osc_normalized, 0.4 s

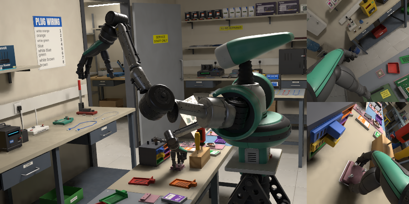R 465 -401 22, 0 -1 -100, -10 -99 1, 55, tips 15 11 125, 24 81 125, 7 81 125, -10 41 58, -21 40 52. L 482 331 624, 0 0 -100, -100 1 0, 96, tips 15 12 123, 21 -106 124, 4 -106 125, -13 -107 122, -28 -104 102. Base. Camera -269 1522 763, 40 -90 -18, -91 -40 -6

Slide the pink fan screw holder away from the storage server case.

[0.000, 0.000, 0.010, 0.000, 0.000, 0.000, 0.17, 0.000, 0.000, 0.000, 0.000, 0.000, 0.000, 0.000, 0.000, 0.000, -0.003, 0.005, -0.006, 0.000, 0.000, 0.000, 0.000, 0.000, 0.000, 0.000, 0.000, 0.000, -1.00, 0.000, 0.000, 0.000, 0.000, 0.000, 0.000, 0.000, 0.000, 0.000, 0.000, 0.000, 0.000, 0.000, 0.000, 0.000, 0.000, 0.000, 0.000]
